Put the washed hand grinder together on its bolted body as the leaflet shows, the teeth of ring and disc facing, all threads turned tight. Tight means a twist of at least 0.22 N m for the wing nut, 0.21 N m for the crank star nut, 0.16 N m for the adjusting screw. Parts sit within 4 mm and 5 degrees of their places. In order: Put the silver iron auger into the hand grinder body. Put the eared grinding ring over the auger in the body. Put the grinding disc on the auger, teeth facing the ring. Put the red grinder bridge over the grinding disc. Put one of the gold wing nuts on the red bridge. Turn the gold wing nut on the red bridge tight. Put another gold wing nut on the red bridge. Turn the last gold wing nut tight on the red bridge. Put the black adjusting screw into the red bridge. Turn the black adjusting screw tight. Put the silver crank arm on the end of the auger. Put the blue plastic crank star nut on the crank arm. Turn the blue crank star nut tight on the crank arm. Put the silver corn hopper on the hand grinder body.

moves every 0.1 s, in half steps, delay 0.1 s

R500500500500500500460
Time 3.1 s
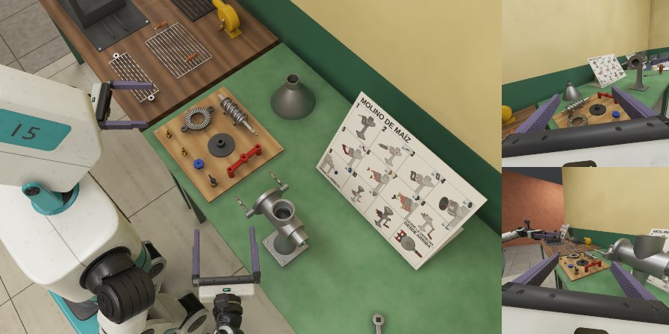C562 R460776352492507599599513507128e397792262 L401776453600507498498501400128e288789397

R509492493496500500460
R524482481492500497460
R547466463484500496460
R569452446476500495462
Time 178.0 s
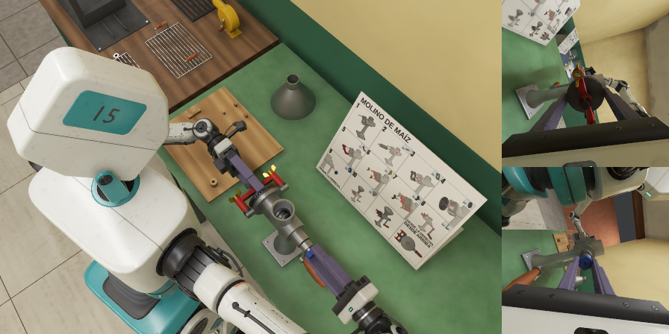C562 R514775336439500579537411528031e517714262 L486775373561500420492400494090e371788435

R500500500498498502500
hold
R500500500500500500500
hold
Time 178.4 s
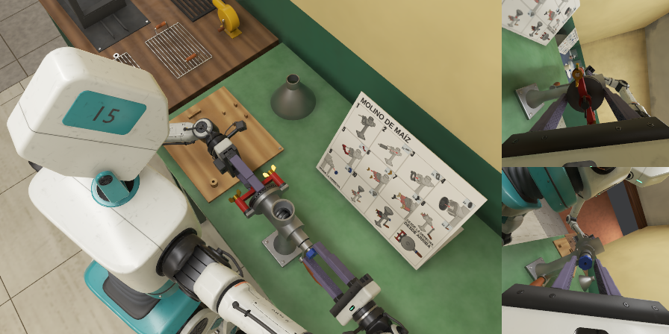C562 R514775336439500579544417534044e517714263 L486775373561500420492401494090e371788435

hold
R500500500529500461500
R500500500560500423500
R500500500569500410500
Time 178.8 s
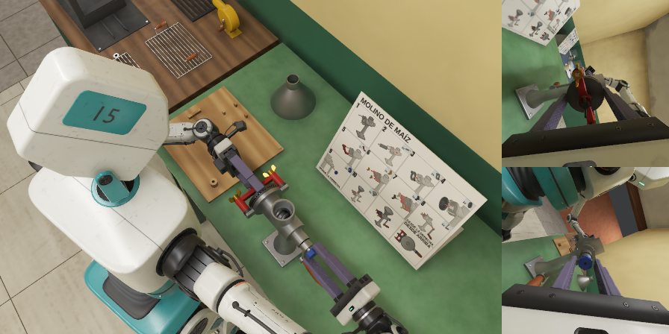C562 R514775336439500579534410527044e517714262 L486775373561500420492401494090e371788435

R500500500569500410500
R500500500571500408500
R500500502571500408500
R500500500569500408500
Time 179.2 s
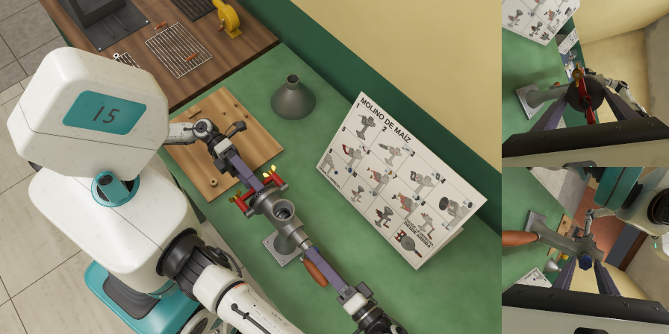C562 R514775336439500579468409475044e516715261 L486775373561500420492401494090e371788434

R500502500569500408500
R500500500569500408500e491508489
R500500500569500408500
R500500500569500408500
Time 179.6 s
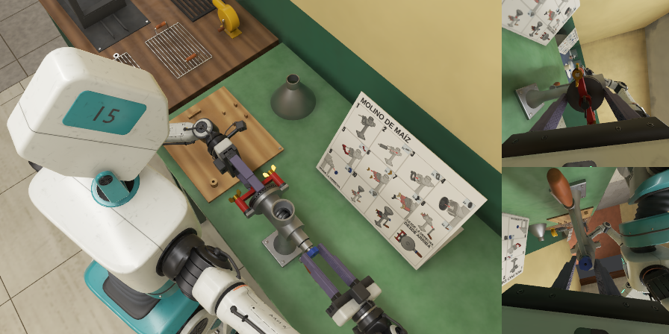C562 R514775337439500580424472442044e514716259 L486775373561500420492401494090e371788435

R502500500569500408500
R500500500571500408500
R500500500571500410500
R500500500569500410500
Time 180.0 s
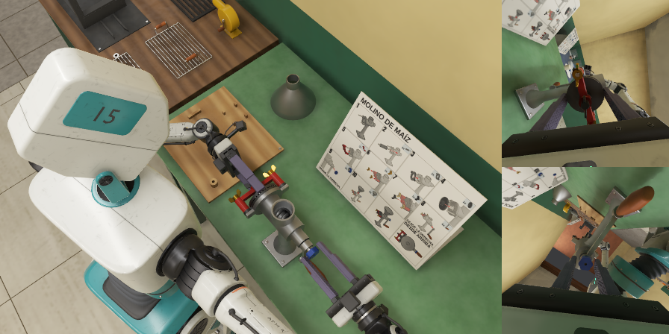C562 R514775336440500580434556450044e513718258 L486775373561500420492401494090e371788435

R500500500569500408500
R500500500571500408500
R500500500571500408500
R500500500569500408500
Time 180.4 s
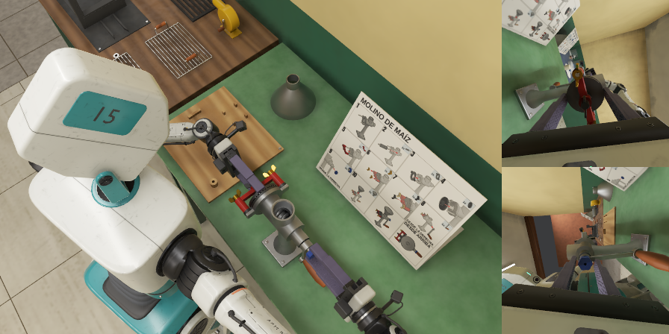C562 R514775337440500580492599494044e513719257 L486775373561500420492401494090e371788435

R500500500569500408500
R500500500569500410500
R500500500571500410500e493512491
R500500500571498408500
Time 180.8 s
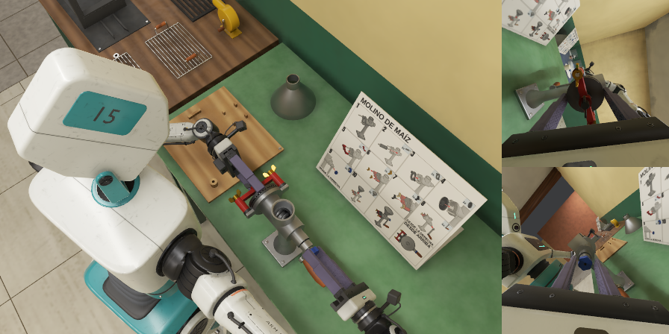C562 R514775337440500580555572542044e512720256 L486775373561500420492401494090e371788435

R500500500565500413460
R500500500541500446460
R500500500514500482460
R500500500502500498469
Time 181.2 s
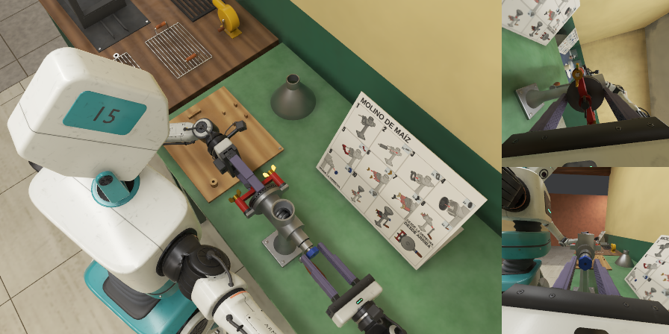C562 R514775336439500579579508561031e511722254 L486775373561500420492401494090e371788435

hold
hold
R500500500469500539500
R500500500440500577500
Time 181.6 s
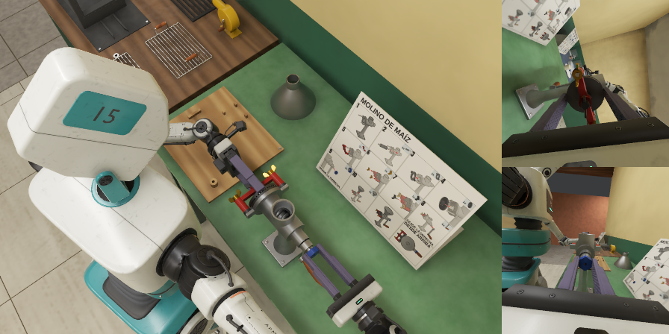C562 R514775336439500579579511560030e511722254 L486775373561500420492401494090e371788435

R500500500431500590500
R500500500431500590500
R500500500431500592500
R500500500429500592500
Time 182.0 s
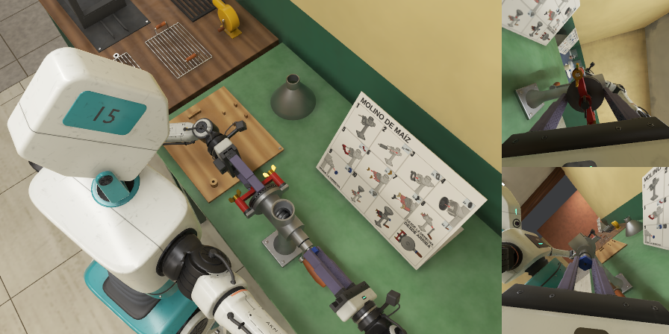C562 R514775336439500580545582535030e512720256 L486775373561500420492401494090e371788435

R500500500429500592500
R500500500431500592500
R500500500431500592500e502498502
R500500500429500592500
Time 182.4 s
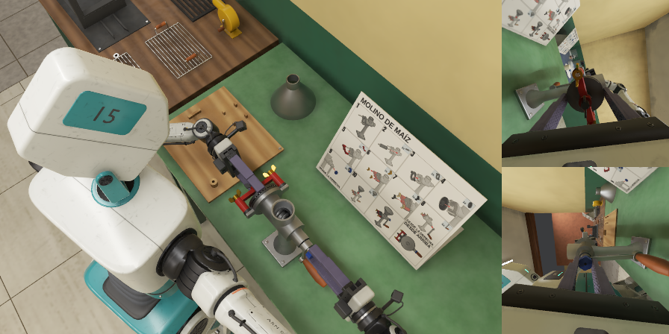C562 R514775337440500580479596484030e513718257 L486775373561500420492401494090e371788435

R500500500429500592500
R500500500431500592500
R500500500431500590500
R500500500429500592500
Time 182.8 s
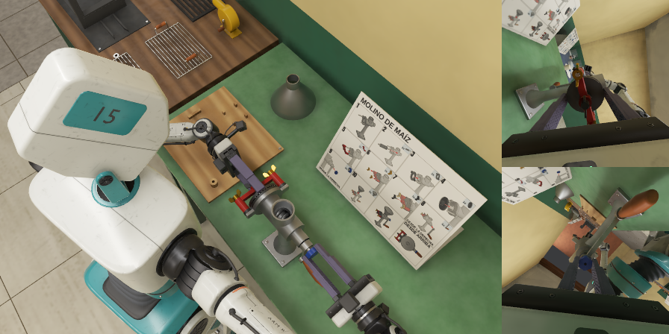C562 R514775337440500580428542445030e513717258 L486775373561500420492401494090e371788435

R500500500429500592500
R500500500429500592500
R500500502431500592500
R500500502431500590500e502498502
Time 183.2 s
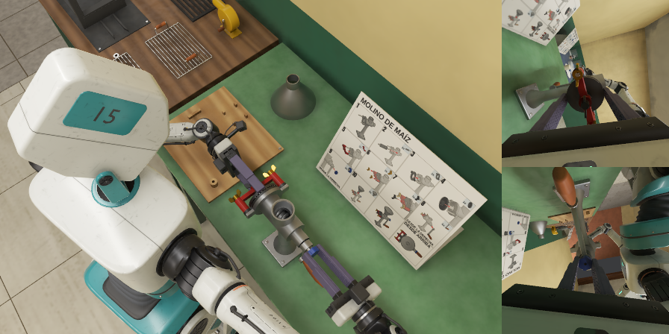C562 R514775337440500580428457446030e515716259 L486775373561500420492401494090e372788435

R500500500429500590500
R500500500429500592500
R500502500429500592500
R500500500429500592500
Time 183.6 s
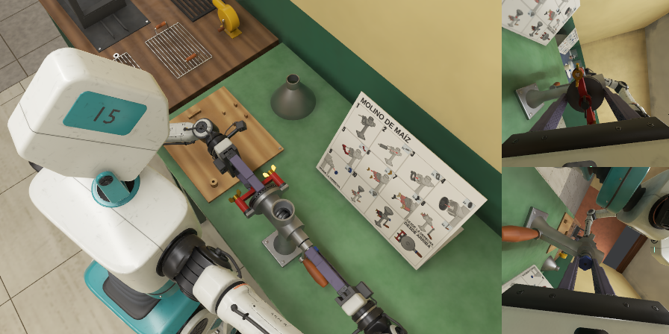C562 R514775337439500580480403485030e515715261 L486775373561500420492400494090e371788435

R500500500429500592500
R500500502435500585514
R500500500459500554500
hold
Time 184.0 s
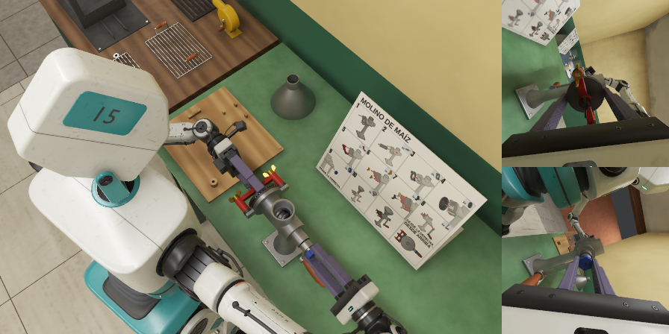C562 R514775337439500579541415532030e517714263 L486775373561500420492401494090e371788435

hold
hold
R500502500500500500500
hold
R500500500
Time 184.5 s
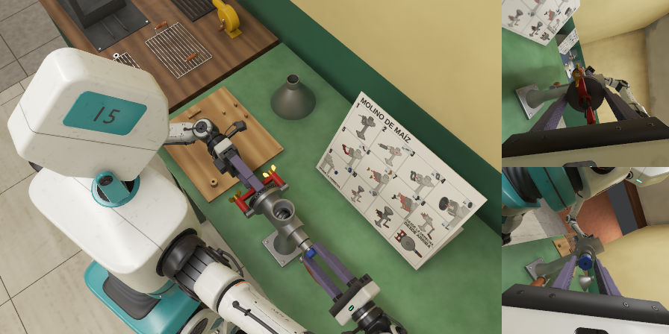C562 R514775337439500579544417534044e517713263 L486775373561500420492401494090e371788435

hold
R500500502505500493500
R500500500529500461500
R500500500555500428500
R500500500567500411500
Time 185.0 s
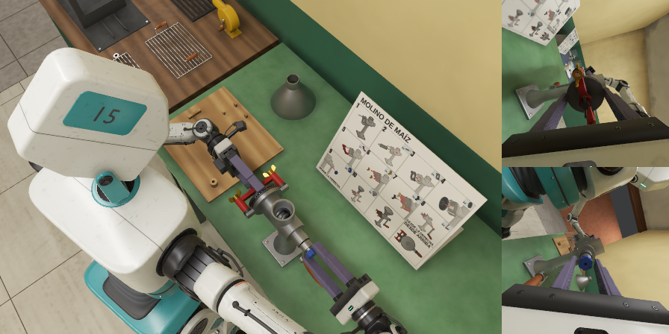C562 R514775337439500579533409526044e517713263 L486775373561500420492401494090e371788435

R500500500569498408500
R500500500569498408500
R500502500571500408500
R500500500571500408500
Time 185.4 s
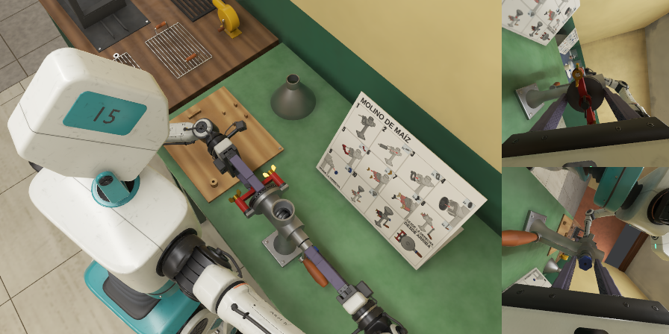C562 R514775337439501579468409476044e516715261 L486775373561500420492401494090e371788435

R500500500569500408500e491510487
R500500500569500408500
R500500502571500408500
R500500500569500410500
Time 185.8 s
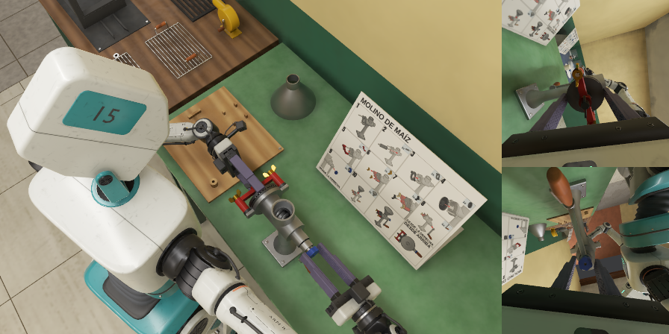C562 R514775337439500580423473442044e514716259 L486775373561500420492401494090e371788435

R502500500569500410500
R500500500571500408500
R500500500571500408500
R500500500569500408500
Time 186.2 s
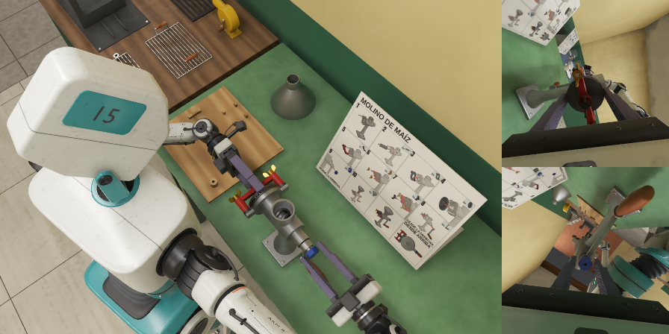C562 R514775337439500580434556450044e513718258 L486775373561500420492401494090e371788435

R500500500569500408500
R500500500571500410500
R500500500571500410500
R500500500569500408500
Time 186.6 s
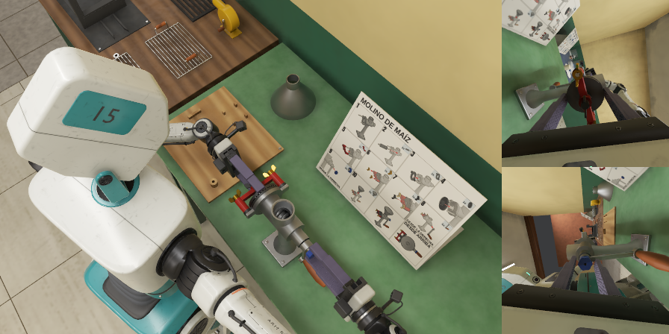C562 R514775337439500580491599494044e513719257 L486775373561500420492401494090e371788434

R500500500569500408500e493512491
R500500500571500408500
R500500500571500408500
R500500500569500410500
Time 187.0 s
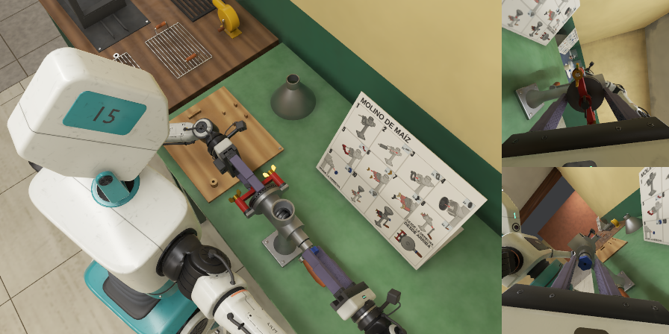C562 R514775337439500579555572543044e511721255 L486775373561500420492401494090e371788435

R500500500565500415460
R500500500541500446460
R500500500514500482460
hold
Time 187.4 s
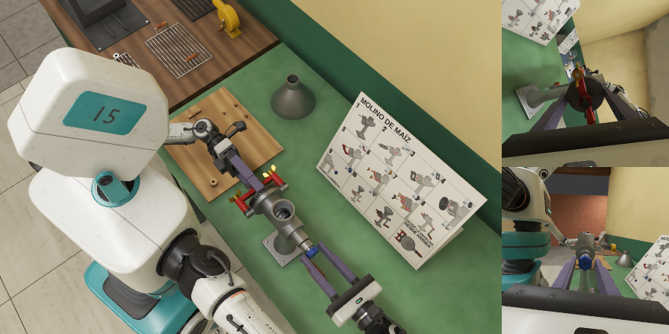C562 R514775337439500579579508561044e511722254 L486775373561500420492401494090e371788435

R500500500500500500468
hold
hold
hold
R500500500469500539500
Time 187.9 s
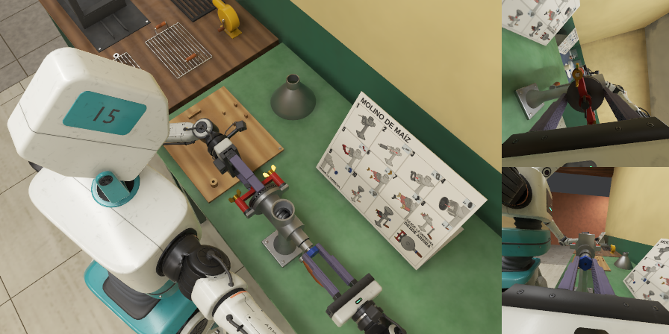C562 R514775337439500579579506561030e511722254 L486775373561500420492401494090e371788435

R500500500440500577500
R500500500431500590500
R500500500431500590500
R500500500431500592500
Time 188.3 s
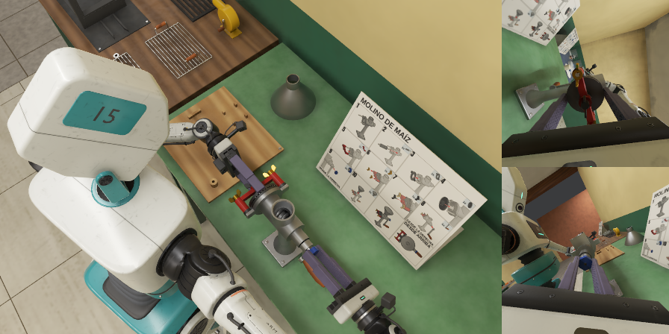C562 R514775337439500580558568545030e511720255 L486775373561500420492401494090e371788435

R500500500429500592500
R500500500429500592500
R500500500431500592500e502498502
R500500500431500592500
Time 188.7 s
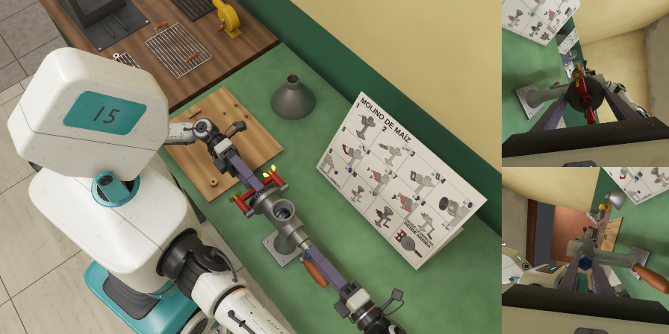C562 R513775337440500580496600497030e512719257 L486775373561500420492401494090e371788435

R500500500429500592500
R500500500429500592500
R500502500431500592500
R500502500431500592500
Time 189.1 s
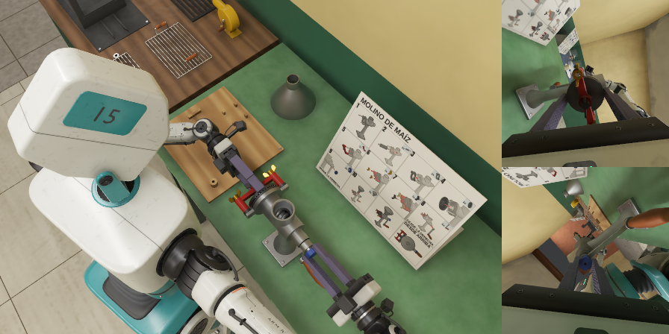C562 R513775337440500580436560452030e513718257 L486775373561500420492401494090e372788435

R500502500429500592500
R500502500429500592500
R500502500431500592500e502498502
R500502500431500592500
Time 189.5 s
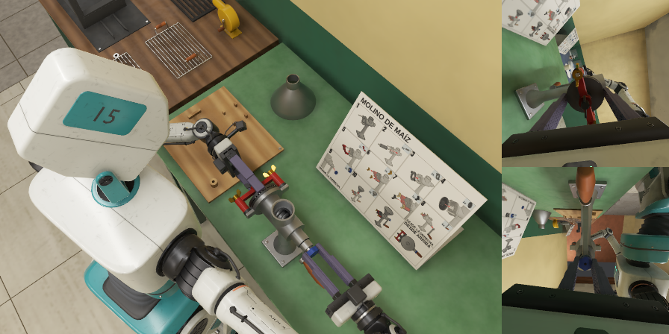C562 R513775337440500580422478441030e514716259 L486775373561500420492401494090e372788435

R500502500429500592500
R500502500429500592500
R500502500431500590500
R500502500431500590500
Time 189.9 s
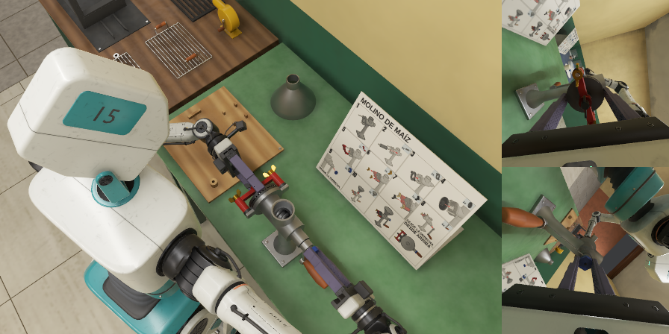C562 R513775337439500580464411472030e515715260 L486775373561500420492401494090e371788435

R500502500429500592500
R500500500429500592500
R500500500433500587515
R500500500459500554500
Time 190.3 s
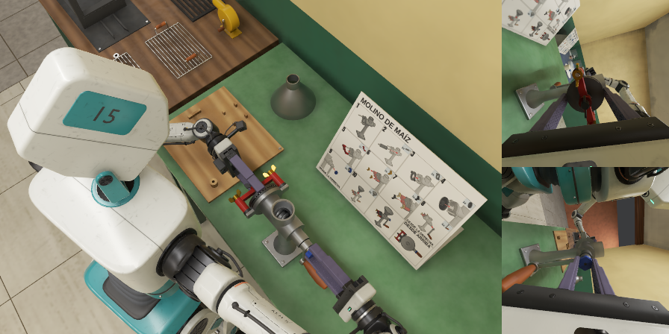C562 R513775337439500579530408523030e516714262 L486775373561500420492401494090e371788435

R500500500486500518500
hold
hold
hold
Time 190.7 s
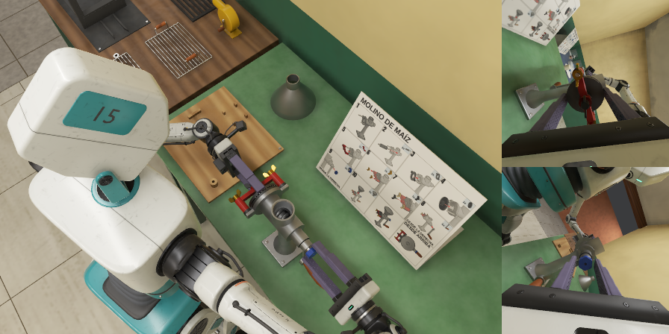C562 R513775337439500579544417534045e517713263 L486775373561500420492401494090e371788435

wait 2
R500500500529500461500
R500500500558500422500
R500502500569500410500
R500502500569498408500
